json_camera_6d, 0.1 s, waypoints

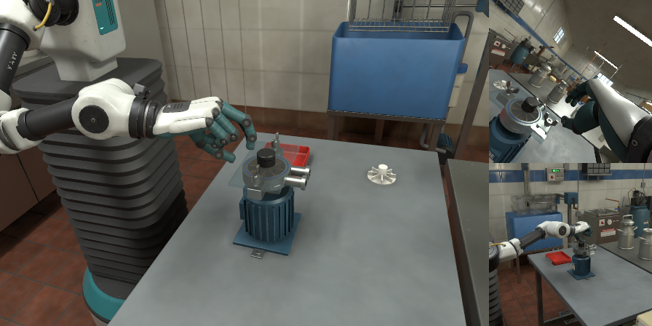R -10 -25 606, 69 63 37, 73 -57 -39, 28, tips 15 25 124, 24 69 125, 6 69 125, -10 40 66, -22 39 60. Base. Camera 552, -6 -84 -53
{"arm": {"position": [-0.010, -0.025, 0.606], "rotation": [0.035, -0.534, 0.845, 0.725, -0.568, -0.389], "gripper": 0.028, "thumb": [0.015, 0.025, 0.124], "index": [0.024, 0.069, 0.125], "middle": [0.006, 0.069, 0.125], "ring": [-0.010, 0.040, 0.066], "little": [-0.022, 0.039, 0.060]}, "base": [0.000, 0.000, 0.000]}

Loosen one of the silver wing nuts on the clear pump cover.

{"arm": {"position": [-0.003, -0.024, 0.609], "rotation": [0.079, -0.532, 0.843, 0.802, -0.469, -0.371], "gripper": 0.028, "thumb": [0.015, 0.025, 0.124], "index": [0.024, 0.069, 0.125], "middle": [0.006, 0.068, 0.125], "ring": [-0.010, 0.040, 0.067], "little": [-0.021, 0.039, 0.059]}, "base": [0.000, 0.000, 0.001]}
